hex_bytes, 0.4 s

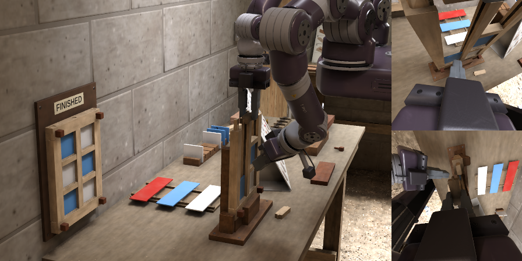R 141 392 1537, 1 100 0, -93 0 37, 21. L 168 514 1496, -48 64 60, 78 0 62, 0. Base. Camera 710, 0 27 96, 100 -1 0

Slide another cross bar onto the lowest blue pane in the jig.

80B84880F80882C80BD3C7FD8007FC800800800FFF800800800
